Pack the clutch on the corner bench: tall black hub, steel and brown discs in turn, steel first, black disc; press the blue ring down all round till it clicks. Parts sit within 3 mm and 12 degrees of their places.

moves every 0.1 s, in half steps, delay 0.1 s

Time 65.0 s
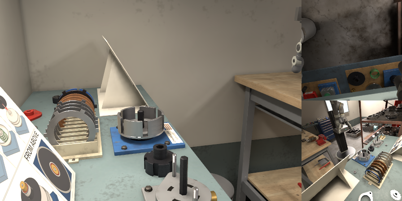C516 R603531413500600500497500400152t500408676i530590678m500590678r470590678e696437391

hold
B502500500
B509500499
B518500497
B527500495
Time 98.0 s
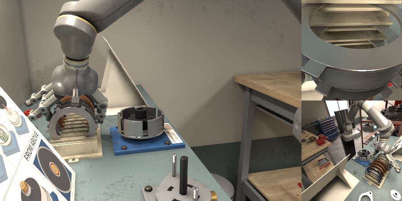C516 R447563431478589539403485478111t500431676i530620661m500564678r470625657e550458390

R500500500t500500501i500504497m500492501r500498502
Rt500504501i500499500m500486500r500494505
Rt500508501i500495504m500484500r500491508
Rt500509501i500492506m500487500r500492507
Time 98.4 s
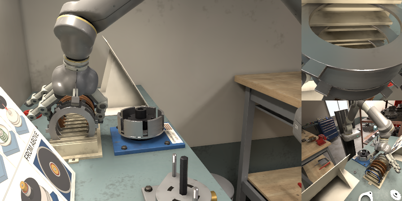C516 R447563431478589539403485478110t500429676i530619661m500561678r470621660e550458390

R500496500t500514501i500492506m500483500r500492506
R500486500i500492506r500492506
R500464500i500492505r500494505
R500440500t500512501i500492505
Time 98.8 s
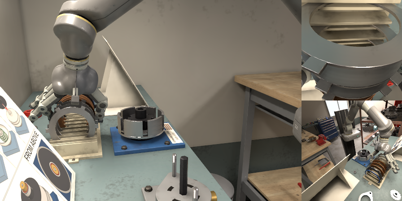C516 R447561431478589539403486479108t500430676i530610668m500561678r470609669e551457391

R500416500
R502404501498502499500i500495503r500497501
R501406502488504499500i500495502r500496503
R505418504480504499500r500494503
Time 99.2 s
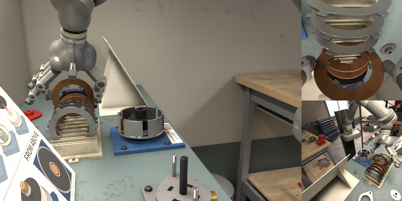C516 R447543430478590538403485479108t500429676i530603673m500561678r470606671e556452393

R517444507471506500500
R530468504465506501500i500495502r500502499
R542486505463506498500
R548496505463508498500
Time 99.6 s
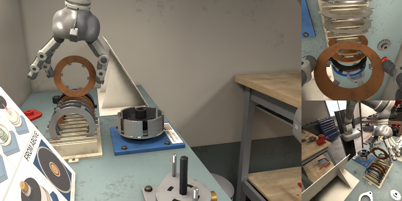C516 R452532431479596517403481487108t500430676i530598675m500561678r470601675e562448401

R551502502461508500500
R553502502461506500500
R553502504461506498500
R553504504461508498500
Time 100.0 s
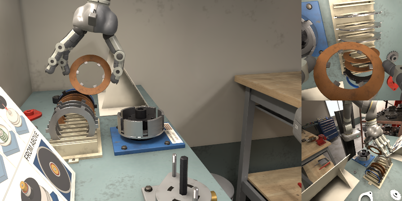C516 R465532431481597487402480499109t500429676i530595676m500561678r470606672e570444409

R553504504463508500500
R553502504463508500500
R553504504461506498500
R553506502461506498500
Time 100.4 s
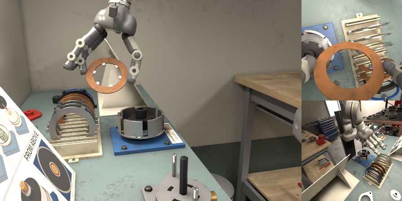C516 R475532431479591465402481509108t500430676i530595676m500561678r470606672e575443415

R553508502461508498500
R553510502461508498500
R553524504461506498500
R551538503463506498500
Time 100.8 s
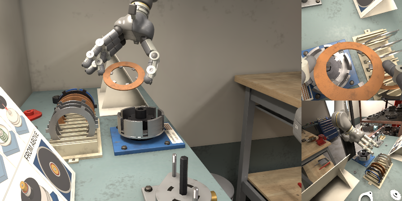C516 R486533431478578442403486519108t500430676i530595676m500561678r470606672e578443422

R541546503463506498500
R531552502461506498500
R518556503463506498500
R507554504465506499500
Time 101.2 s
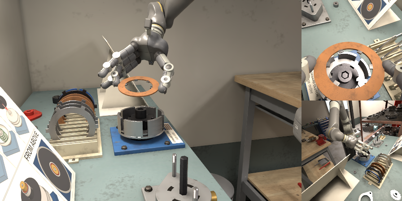C516 R494545432474556421404495527108t500430676i530595676m500561678r470606672e575450434

R502546501471506498500
R500540500479504501500e477536533
R502524501489502501500e485522519
R500512500496502499500
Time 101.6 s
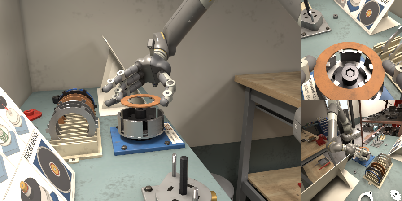C516 R495553432472543414405499531108t500430676i530595676m500561678r470606672e570458442

hold
hold
hold
R500502500
R500504500
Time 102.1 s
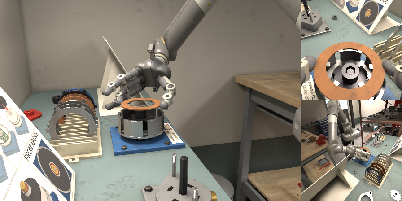C516 R495553432472542414405500531108t500430676i530595676m500561678r470606672e570459443

R498508499502498501500
R498512499
R498516499
R499516502
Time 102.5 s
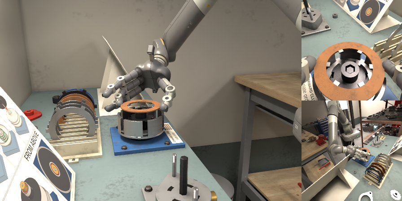C516 R494556432472543414405500530108t500430676i530595676m500561678r470606672e569460443

R500512500
R500508500
R500504500
R500502500
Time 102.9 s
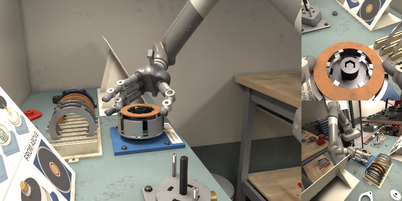C516 R494558432472543414405500530108t500430676i530595676m500561678r470606672e568461444

hold
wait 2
R500498500t500506500m500491500r500501499
R500496500t500501500m500500501r500501500
R500494500t500498500m500502500
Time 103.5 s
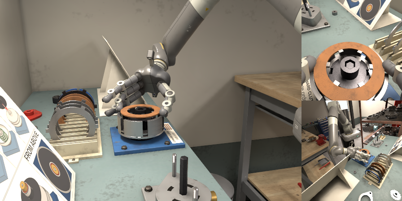C516 R494558432472543414405500530110t500429676i530595676m500562678r470605672e568461444

Rt500497500m500502500r500501499
R500498500t500496501m500503500
R500498500t500493501i500508496m500510500r500505497
Rt500494500i500517491m500511500r500512492
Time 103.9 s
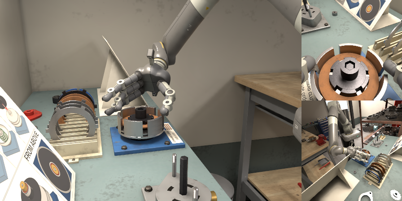C516 R494558432472543414405500531116t500426676i530595676m500565678r470606672e568461444

Rt500497499i500517491r500512491
Rt500501499i500516489r500511491
R500494500i500514490r500509492
R500484500t500495500i500511491m500506500r500509492
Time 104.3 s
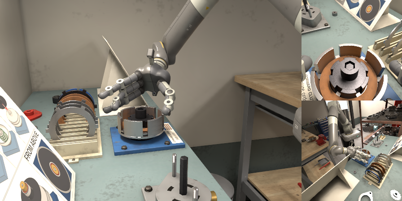C516 R494557432472543414405500531128t500423676i530614665m500575678r470616665e568460444

R500464500506498500500t500490500m500510500r500509492
R499444498515496500500i500504497r500507494
R493432494525494499500r500503497
R484430489532492498500t500498500r500504496
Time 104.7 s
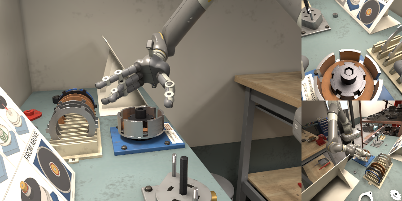C516 R493546431475552419404497528148t500414676i530625657m500585678r470623659e573453436

R469440483535492499500r500502498
R456456478536492497500
R449474474536492497500
R449488474535492499500
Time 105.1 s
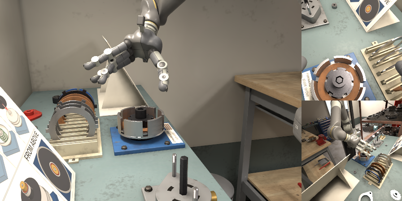C516 R486537428480570432403492521149t500413676i530625657m500585678r470625657e574446423

R449494476535492499500
R449496476535492499500
R449498474535492499500
R450496472536492497500
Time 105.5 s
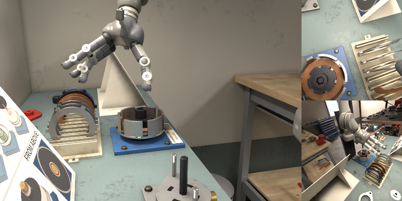C516 R475536423484586452401489512149t500413676i530625657m500585678r470625657e570445415

R450496472536492497500
R449498474535492499500
R451500474537492500500
R452500472537492500500
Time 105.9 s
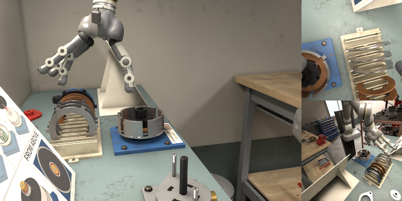C516 R464535417488596476401488503149t500413676i530625657m500585678r470625657e564447406

R450500472535492499500
R453500475535492499500
R465500478536492497500
R476502483538492498500
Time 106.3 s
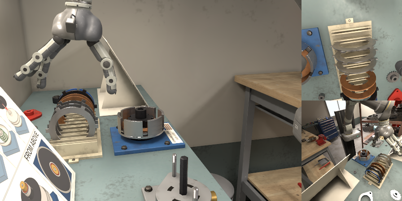C516 R453536412489599502401490493149t500413676i530625657m500585678r470625657e557452396

R487510488537492500500
R496522493535492499500
R500542494536490497500
R500558494536490497500
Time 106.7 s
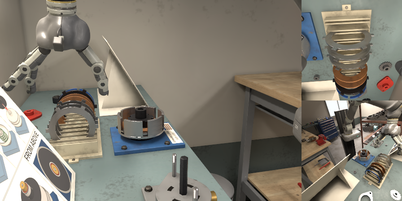C516 R451539410489595529401493485149t500413676i530625657m500585678r470625657e554454386

R501560496532494498500
R503550497525494499500
R502532499515496500500
R502516501
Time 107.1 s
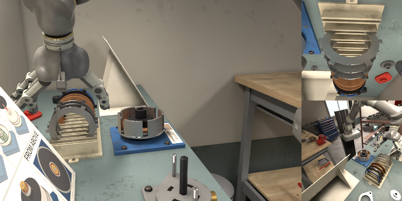C516 R451550409488587548402499479149t500413676i530625657m500585678r470625657e552457379

R501506502502500501500
hold
hold
hold
